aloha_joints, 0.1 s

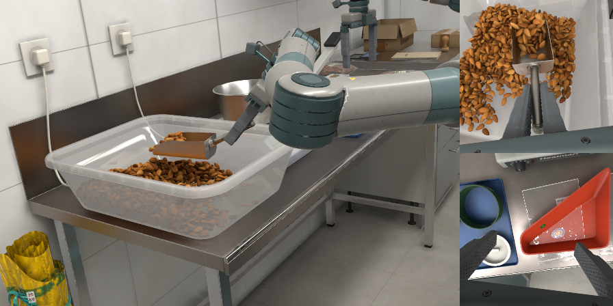R joints 107 23 -96 55 -78 100 -148, 762 -230 170, 0 0 -100, 0 -100 0, 128. L joints 132 82 -119 132 -118 89 -100, 533 519 142, 55 35 -76, 53 -85 0, 14. Torso joints 586. Base. Camera -396 1210 508, 76 -56 -33, -61 -78 -10
[2.303, 1.434, -2.070, 2.310, -2.055, 1.557, -1.751, 0.11, 1.870, 0.406, -1.678, 0.958, -1.353, 1.737, -2.586, 1.00, 0.586, 0.000, 0.000, 0.000]

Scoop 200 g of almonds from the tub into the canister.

[2.332, 1.405, -2.020, 2.328, -2.114, 1.610, -1.728, 0.00, 1.870, 0.406, -1.678, 0.959, -1.354, 1.737, -2.585, 1.00, 0.586, 0.000, 0.000, 0.000]
